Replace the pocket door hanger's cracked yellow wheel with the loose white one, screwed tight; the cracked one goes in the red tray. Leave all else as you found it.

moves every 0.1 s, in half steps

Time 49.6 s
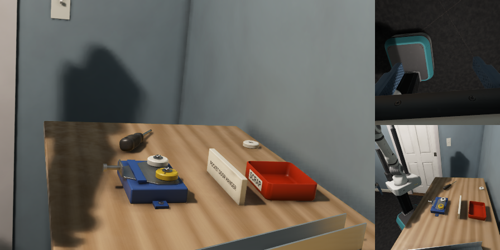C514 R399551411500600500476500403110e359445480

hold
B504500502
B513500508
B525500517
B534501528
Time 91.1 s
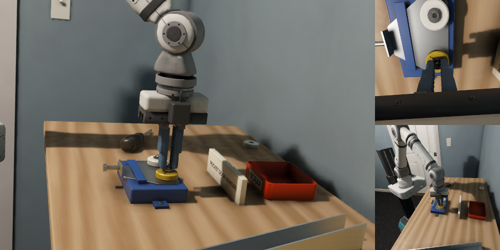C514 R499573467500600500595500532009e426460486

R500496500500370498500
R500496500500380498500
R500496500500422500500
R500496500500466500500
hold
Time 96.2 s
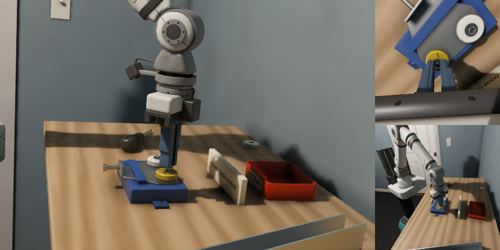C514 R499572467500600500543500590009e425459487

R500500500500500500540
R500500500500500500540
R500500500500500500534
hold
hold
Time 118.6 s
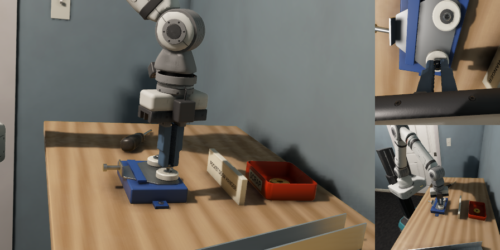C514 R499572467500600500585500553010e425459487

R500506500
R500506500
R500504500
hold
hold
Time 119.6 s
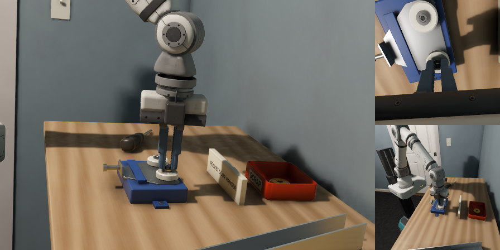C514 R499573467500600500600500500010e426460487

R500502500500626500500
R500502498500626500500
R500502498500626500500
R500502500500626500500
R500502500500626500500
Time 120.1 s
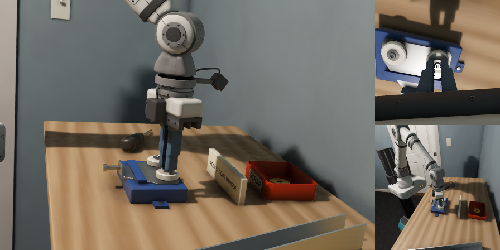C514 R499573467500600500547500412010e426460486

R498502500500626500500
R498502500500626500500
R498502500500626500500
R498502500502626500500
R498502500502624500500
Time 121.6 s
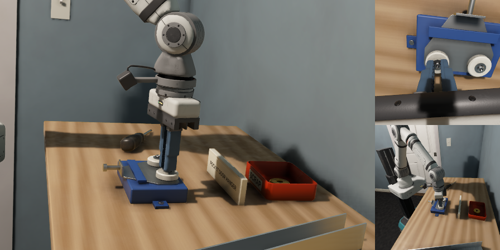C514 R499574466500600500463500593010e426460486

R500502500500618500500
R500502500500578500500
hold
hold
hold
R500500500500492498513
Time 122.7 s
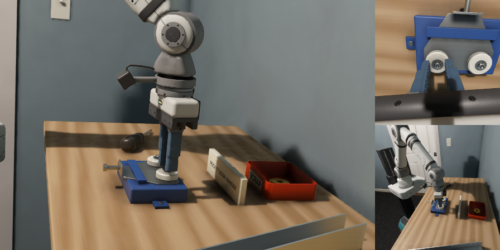C514 R499573467500600500449500586023e426460486

R500498500498370500500
R500498500500370500500
R500498500500372500500
R500500500500372500500
R500500500500370500500
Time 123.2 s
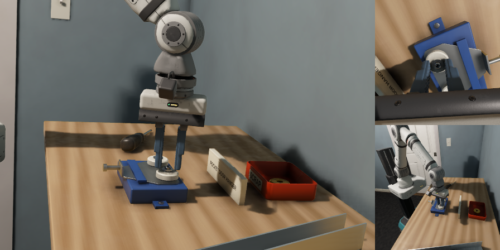C514 R499573466500600500400500491023e426460487

R498500500500370500500
R500500500500372500500
R500500500498372500500
R500500500498370500500
R498500500500370500500
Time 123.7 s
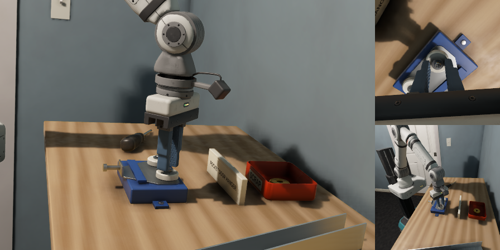C514 R499573467500600500465500406023e426460487

R500500500500372500500
R500500500500372500500
R500500500500370500500
R500498500500370500500
R500498500498372500500
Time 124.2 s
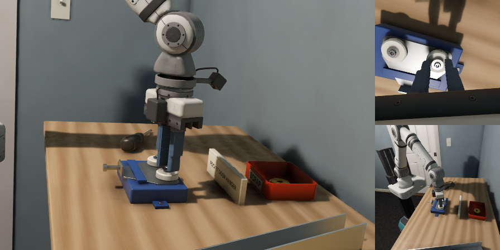C514 R499573467500600500561500421023e426460486

R500500500498372500500
R500502500500370500500
R500502500500370500500
R500500500500372500500
R498498500500372500500
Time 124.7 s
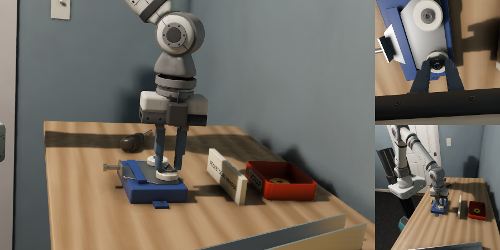C514 R499574467500600500595500531023e426460487

R498498500500370500500
R500500500500378500500
R500500500500420500500
hold
hold
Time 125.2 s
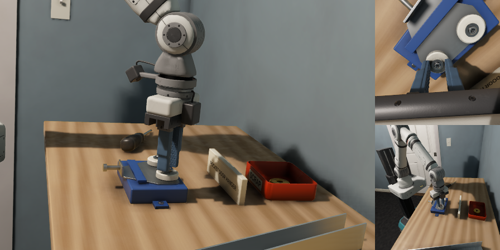C514 R499574467500600500544500590023e426460486

hold
hold
R500500500500508498485
R500500500500522498500
R500500500500562500500
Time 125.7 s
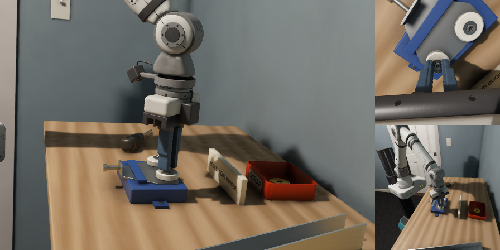C514 R499574467501600500553500585010e426460487

R500500500500600500500
R500500500500624500500
R500500500502628500500
R500500500502630500500
R500500500500630500500
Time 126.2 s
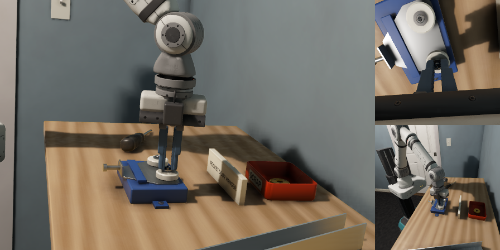C514 R499574467500600500600500494010e426460486

R500500500500630500497
R500500500500628500505
R500500500502628500500
R500500500502628500500
R500500500500630500500
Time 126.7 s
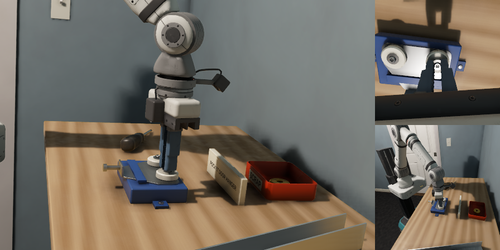C514 R499574467500600500538500408010e426460486

R500500500500630500500
R500500500500630500500
R500500500502630500500
R500500500502628500500
R500500500500628500500
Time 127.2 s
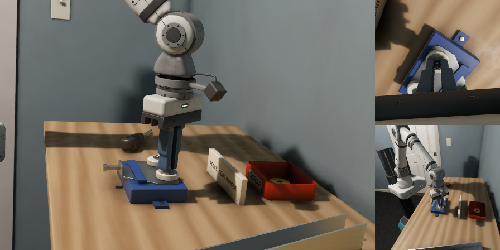C514 R499574466500600500433500426010e426460486

R500500500500628500500
R500500500500630500500
R500500500502630498500
R500500500500630498500
R500500500500630500500
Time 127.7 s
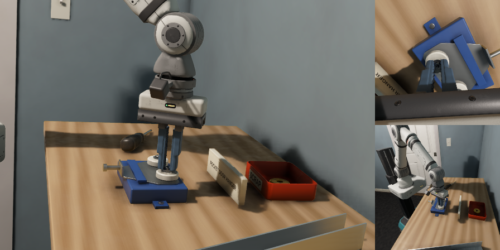C514 R499574466500600500402500517010e426460487

R500500500500628500500
R500500500502628498500
R500500500500628498500
R500500500500630500500
R500500500500622500500
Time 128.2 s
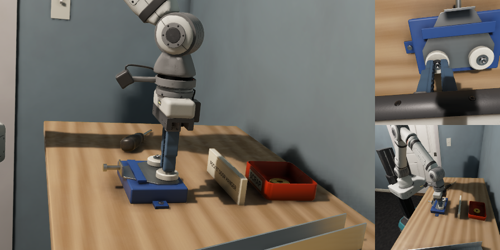C514 R499574467500600500473500596010e426460487

R500500500500580500500
hold
R500500500500506500500
hold
hold
R500500500500492500513
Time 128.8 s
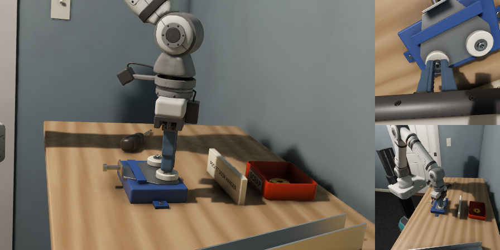C514 R499574467500600500508500600010e426460487

R500498500500476500500
R500498500500438500500
R500498500500400500500
R500500500500376500500
R500500500500372500500
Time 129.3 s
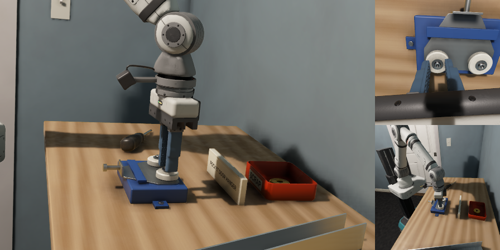C514 R499574467500600500449501586023e426460487

R500500500500370500500
R500500500500370500500
R500500500500370500500
R498500500500372500500
R498500500498372500500
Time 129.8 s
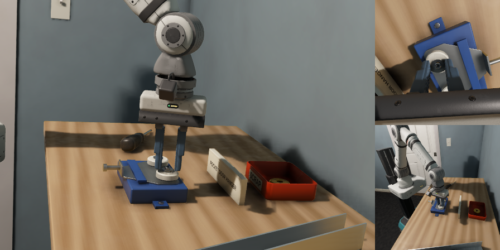C514 R499574467500600500400500491023e426460486

R500498500498372500500
R500498500500370500500
R500500500500370500500
R500500500500372500500
R500500500498372500500
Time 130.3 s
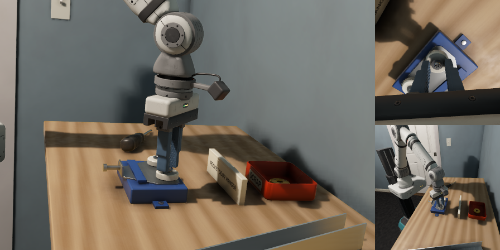C514 R499574467500600500465500406023e426460486

R500500500498370500500
R498500500498370500500
R500498500500372500500
R500500500500372500500
R500500500500370500500
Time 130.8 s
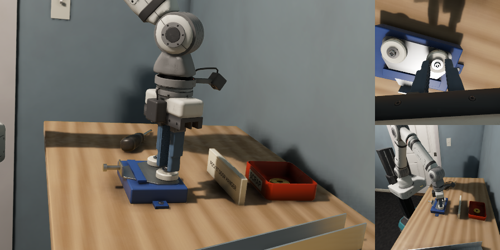C514 R499574467500600500560500420023e426460486

R500500500498370500500
R500500500498372500500
R500500500500372500500
R500500500500370500500
R500500500500370500500
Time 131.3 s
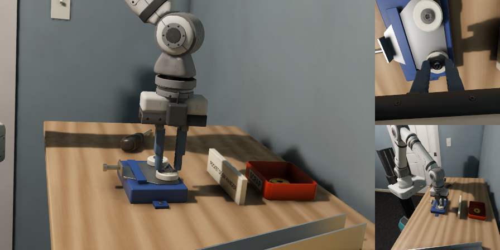C514 R499574466500600500595500531023e426460486

R498500500500372500500
R498500500500380500500
R500500500500420500500
hold
hold
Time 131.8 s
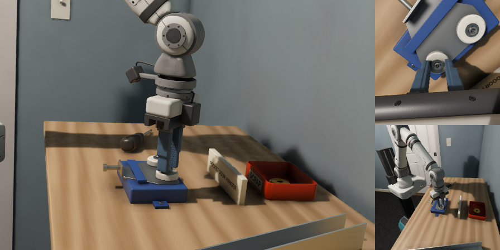C514 R499574467500600500544500590023e426460486

hold
R498498500500508498485
R498498500500522498500
R498498500500562500500
R500500498500602500500
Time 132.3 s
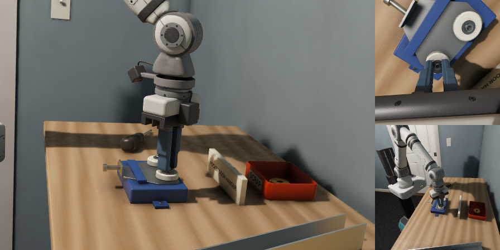C514 R499574467501600500560500580010e426460487

R502500498500624500500
R500500498500628500500
R500502498500628500497
R500502498500630500500
R500502498500630500500
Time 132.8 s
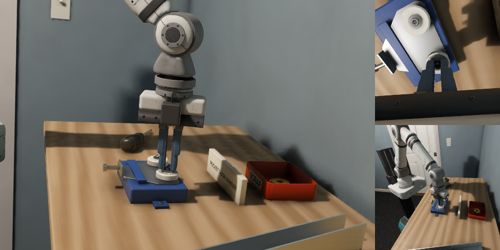C514 R499574467501600500599499483009e426460487

R500502498502630500500
R498502498502628500500
R498502498500628500500
R498502498500630502500
R498502498500624502500
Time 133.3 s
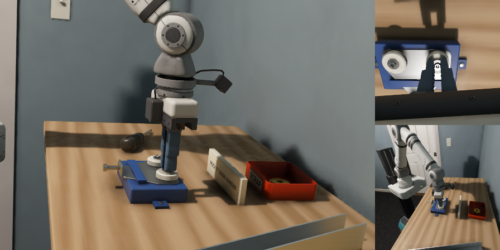C514 R499574467501600500527499404009e426460487

R498502498502596500500
R496502500500564500500
R496502500500548500500
R496502500500542502500
R496502500502542502500
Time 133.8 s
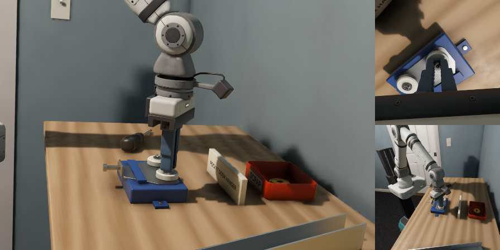C514 R499574466501600499467500406009e426460487

R498502500502548502500
R498502500500576500500
R498502500500606500500
R498502500502624500500
R498502502502628500500
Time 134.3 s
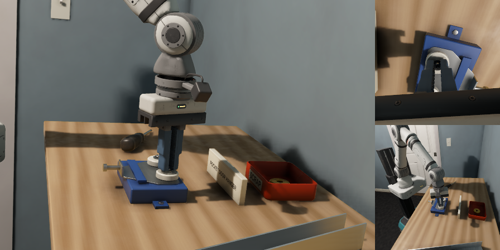C514 R499574466501600500412500452009e426460486

R498502502502630500500
R498502502502630500500
R498502502502630500500
R500502502502628500500
R500502502500628500500
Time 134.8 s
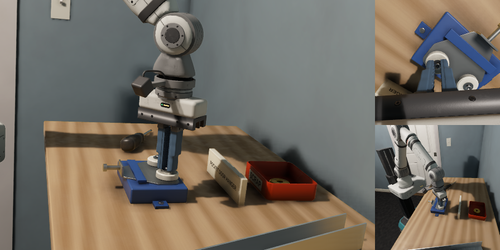C514 R499574466500600500419500558009e426460486

R500502502500630500500
R500502502502630500500
R502502500502620500500
R502502500500578500500
R502502500500534500500
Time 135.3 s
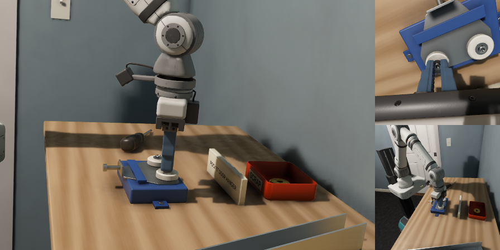C514 R499574467500600500505500600009e426460486

hold
hold
R500500500500500500500
hold
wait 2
R502500500500490500514
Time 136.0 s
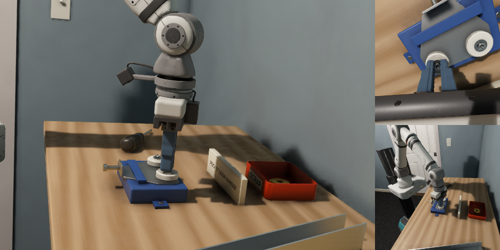C514 R499574467500600500509500600009e426460486

R502500500500476498500
R502500500500436498500
R502500500500398500500
R500500500500376500500
R500500500500372500500
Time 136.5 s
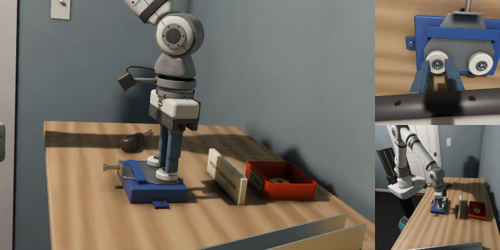C514 R499574466500600500459500591023e426460486

R498500500500372500500
R500500500498370500500
R500498500500370500500
R500498500500370500500
R500500500500372500500
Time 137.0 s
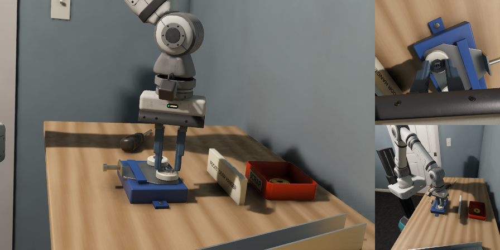C514 R499574466500600500400500491023e426460486

R500500500500372500500
R500500500500372500500
R500500500498370500500
R498500500498370500500
R500498500500370500500
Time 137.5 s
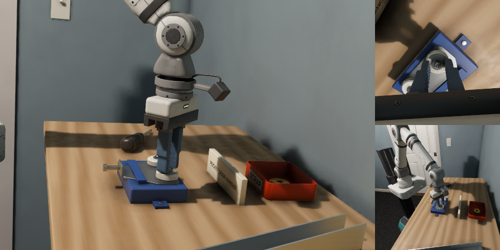C514 R499574467500600500465500406023e426460487

R500498500500372500500
R500500500500372500500
R498500500498372500500
R500500500498370500500
R500500500500370500500
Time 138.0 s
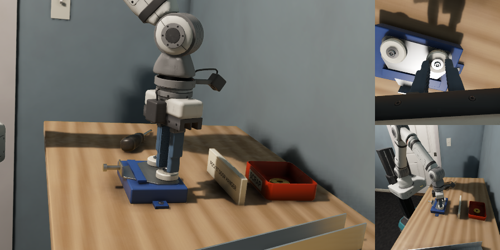C514 R499574466500600500569500428023e426460487

R500500500500370500500
R500500498500372500500
R500500500500372500500
R500500500500372500500
R500500500498370500500
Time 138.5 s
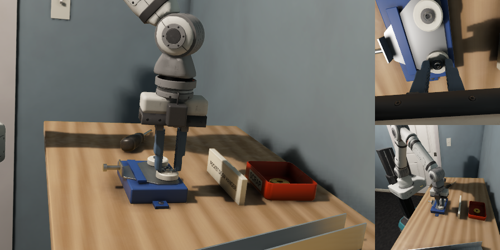C514 R499574466500600500595500531023e426460486

R498500500498370498500
R498500502500380500500
R500500500500422500500
R502500500500466500500
R500500500
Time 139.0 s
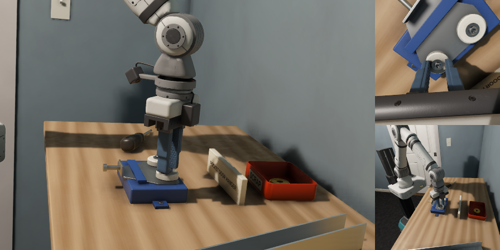C514 R499574466500600500544500590023e426460486

hold
hold
R500498500500510500485
R500498500500522500500
R500498500500558500500
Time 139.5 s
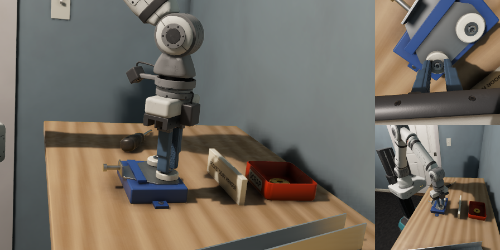C514 R499574467500600500549500587015e426460487

R500500500500594500500
R500500500502616500500
R500500500502620500500
R500500500500620500497
R500500500500620500500
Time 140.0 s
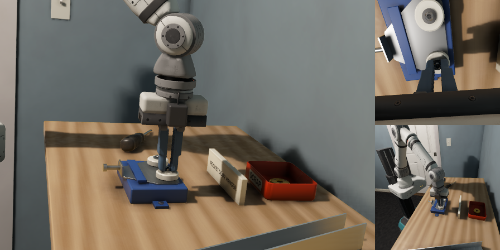C514 R499574467500600500599500512010e426460486

R500500500500620500500
R500500500500620500500
R500500500500620500500
R500500500500620500500
R500500500502620500500
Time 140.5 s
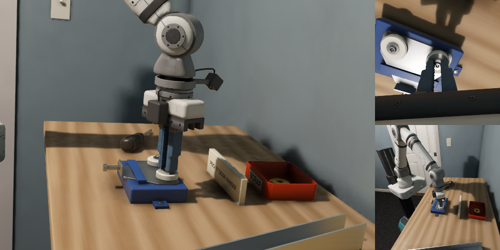C514 R499574467500600500561500420010e426460487

R500500500502620500500
R500500500500620500500
R500500500500620500500
R500500500500620500500
R500500500502620500500
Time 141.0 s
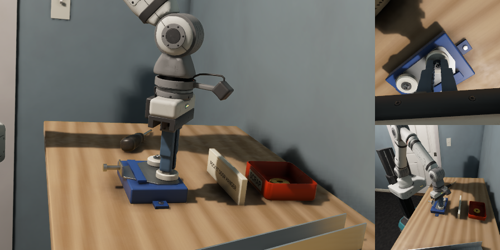C514 R499574467500600500462500408010e426460486

R500500500502620500500
R500502500500620500500
R500502500500620500500
R500502500500620500500
R500502500502620500500
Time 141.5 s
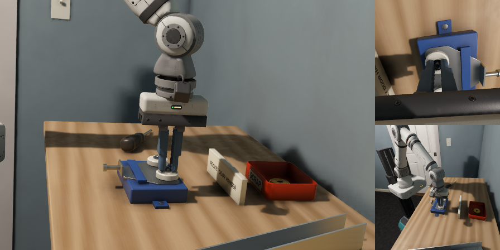C514 R499574467500600500401500487010e426460486

R500502500500618500500
R500502500500620500500
R500502500500620500500
R500502500500620498500
R500502500500614500500
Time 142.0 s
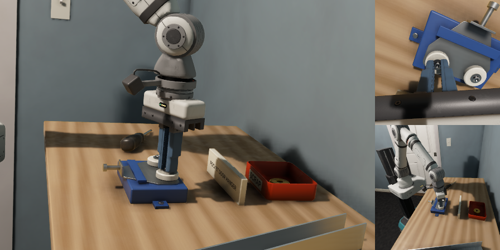C514 R499574467500600500438500579010e426460486

R500502500500588500500
R500502500500560500500
R500502500500544498500
R500502500500540500500
R500502500500540500500
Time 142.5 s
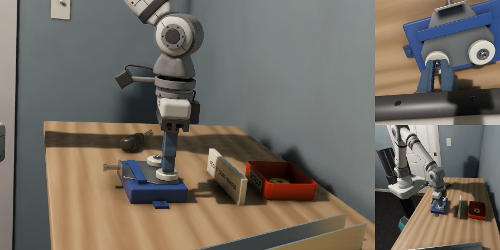C514 R499574467500600500491500600010e426460486

R500502500500536500500
R500502500500524500500
hold
hold
hold
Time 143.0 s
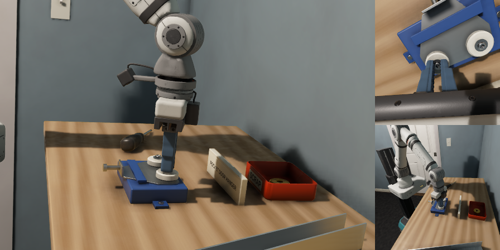C514 R499574467500600500509500600010e426460486

R500500500500492500513
R500500500500476500500
R500500500500438500500
R500500500500400500500
R498500500500378500500
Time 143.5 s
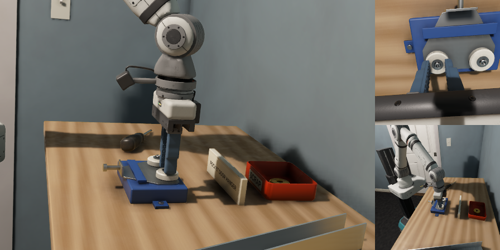C514 R499574467500600500470500595023e426460486

R498498500500374500500
R500498500500372500500
R500498500500372500500
R500500500500374500500
R500500500500374500500
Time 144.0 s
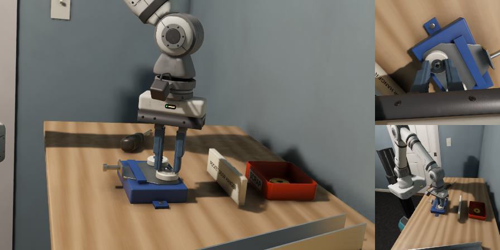C514 R499574467500600500401500516023e426460486

R500500500500372500500
R500502500500372500500
R500502500500374500500
R500500500500374500500
R500500500500372500500
